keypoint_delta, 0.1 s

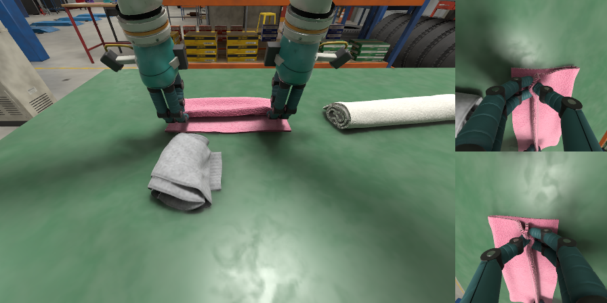R 103 189 333, -2 97 26, 0 26 -97, 0, tips 0 -10 146, 12 5 146, -12 6 146. L -100 190 319, 4 97 25, 3 -25 97, 0, tips 0 11 146, 12 -5 147, -12 -4 146. Base. Head 0 43. Camera 1038, 0 68 73, 100 0 0

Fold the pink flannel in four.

R501500501500501499500501499t500523487i500483491m500483491 L500500501499501498499501498t500478488i500516491m500516492 B500500500
